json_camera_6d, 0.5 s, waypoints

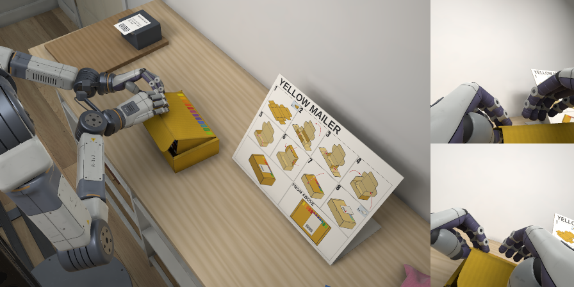R -189 -103 1277, 29 7 95, 75 -64 -19, 64, tips 14 4 125, 21 83 125, 4 83 125, -13 83 122, -28 85 109. L -175 -145 1314, 79 60 8, -61 77 19, 0, tips -1 -40 122, 21 -46 122, 5 -54 125, -15 -61 123, -27 -50 109. Base. Camera 1907, 0 -64 -77
{"right": {"position": [-0.189, -0.103, 1.277], "rotation": [-0.594, -0.769, 0.237, 0.749, -0.636, -0.187], "gripper": 0.064, "thumb": [0.014, 0.004, 0.125], "index": [0.021, 0.083, 0.125], "middle": [0.004, 0.083, 0.125], "ring": [-0.013, 0.083, 0.122], "little": [-0.028, 0.085, 0.109]}, "left": {"position": [-0.175, -0.145, 1.314], "rotation": [-0.052, 0.200, -0.978, -0.607, 0.772, 0.190], "gripper": 0.000, "thumb": [-0.001, -0.040, 0.122], "index": [0.021, -0.046, 0.122], "middle": [0.005, -0.054, 0.125], "ring": [-0.015, -0.061, 0.123], "little": [-0.027, -0.050, 0.109]}, "base": [0.000, 0.000, 0.000]}

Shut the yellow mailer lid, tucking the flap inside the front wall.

{"right": {"position": [-0.171, -0.106, 1.291], "rotation": [-0.595, -0.768, 0.239, 0.747, -0.637, -0.190], "gripper": 0.049, "thumb": [0.013, 0.011, 0.124], "index": [0.021, 0.083, 0.125], "middle": [0.004, 0.083, 0.125], "ring": [-0.013, 0.082, 0.122], "little": [-0.028, 0.085, 0.109]}, "left": {"position": [-0.175, -0.139, 1.319], "rotation": [-0.048, 0.198, -0.979, -0.614, 0.767, 0.185], "gripper": 0.000, "thumb": [0.016, -0.075, 0.105], "index": [0.020, -0.039, 0.119], "middle": [0.005, -0.040, 0.118], "ring": [-0.013, -0.054, 0.120], "little": [-0.027, -0.051, 0.109]}, "base": [0.000, 0.000, 0.000]}
